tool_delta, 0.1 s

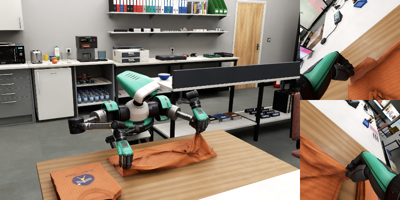R -109 740 1387, 0 100 0, 43 0 -90, 1, tips 14 35 125, 22 50 125, 4 52 127, -12 48 121, -28 49 109. L 295 627 1613, 0 100 2, -42 -1 91, 0, tips 16 -39 125, 21 -51 126, 6 -48 126, -13 -47 122, -28 -49 109. Base. Camera 819, 0 26 97, 100 -1 0

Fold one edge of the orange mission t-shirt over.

R499510500500500500499t505541479i496479490m501487493r500500500l500500500 L501489499500500500501t504461479i498522490m499512493l500499500 B491500500
